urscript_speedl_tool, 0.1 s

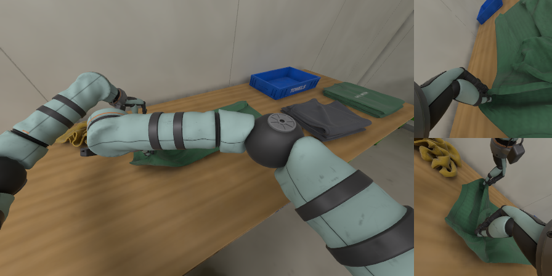R -193 350 290, -1 100 0, -5 0 100, 0, tips 11 39 105, 18 38 104, 1 45 107. L -273 350 480, 0 100 1, -47 1 -88, 0, tips 12 -31 105, 18 -43 106, 5 -43 106. Base. Head 0 28. Camera 442, 0 70 72, 100 0 0

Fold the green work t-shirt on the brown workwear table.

speedl(in_tool([-0.069, 0.027, -0.101, -0.03, 0.03, 0.16]), a=5) # right
rq_move(255) # right
set_thumb([0.000, 0.000, 0.000]) # right
set_index([0.000, 0.000, 0.000]) # right
set_middle([0.000, 0.000, 0.000]) # right
speedl(in_tool([0.038, -0.066, -0.108, 0.01, -0.04, -0.11]), a=5) # left
rq_move(254) # left
set_thumb([0.000, 0.000, 0.000]) # left
set_index([0.000, 0.000, 0.000]) # left
set_middle([0.000, 0.000, 0.000]) # left
set_base([0.000, 0.000, 0.00])
set_head([0.00, 0.00])
